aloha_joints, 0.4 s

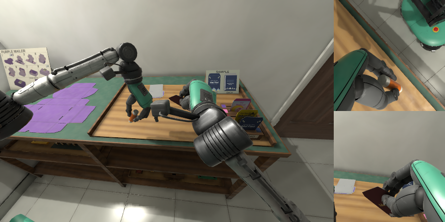R joints 46 10 -52 130 -15 -80 69, 497 89 971, 53 49 -69, 83 -12 54, 0, tips 16 41 122, 24 51 124, 6 51 125, -10 43 56, -21 42 51. L joints 97 60 -75 103 99 -102 -42, 456 271 890, -16 52 -84, 4 86 52, 12, tips 16 -32 124, 21 -59 127, 4 -58 126, -23 -133 110, -20 -37 55. Torso joints 159. Base. Head 18 29. Camera 190 29 1205, 69 27 -67, 30 -95 -7
[1.688, 1.041, -1.314, 1.796, 1.731, -1.775, -0.733, 0.12, 0.016, -0.032, 0.124, 0.021, -0.059, 0.127, 0.004, -0.058, 0.126, -0.023, -0.133, 0.110, -0.020, -0.037, 0.055, 0.798, 0.182, -0.911, 2.270, -0.262, -1.390, 1.207, 0.00, 0.016, 0.041, 0.122, 0.024, 0.051, 0.124, 0.006, 0.051, 0.125, -0.010, 0.043, 0.056, -0.021, 0.042, 0.051, 0.159, 0.000, 0.000, 0.000, 0.315, 0.511]

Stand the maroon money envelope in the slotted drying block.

[1.647, 1.083, -1.270, 1.825, 1.751, -1.620, -0.768, 0.00, 0.017, -0.043, 0.121, 0.021, -0.051, 0.124, 0.004, -0.053, 0.123, -0.023, -0.133, 0.110, -0.020, -0.037, 0.055, 0.792, 0.320, -0.627, 2.212, 0.276, -1.171, 1.174, 0.00, 0.020, 0.075, 0.102, 0.018, 0.032, 0.114, 0.004, 0.031, 0.111, -0.010, 0.043, 0.057, -0.021, 0.042, 0.051, 0.159, 0.000, 0.000, 0.000, 0.315, 0.511]
